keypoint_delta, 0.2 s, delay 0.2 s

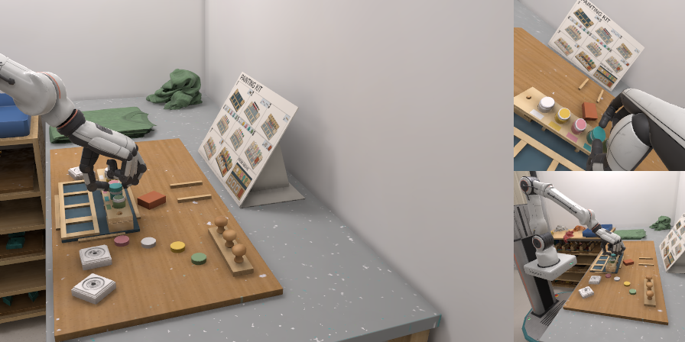R -317 538 1090, 2 100 1, 93 -3 36, 14, tips 24 41 154, 25 90 156, 9 64 92, -14 60 82, -31 58 74. Base. Camera 1416, 2 40 92, 100 -4 0

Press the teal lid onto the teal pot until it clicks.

R500509500513499505486499495t501504499i500496499m500500500r500500500l501500501 B500500500
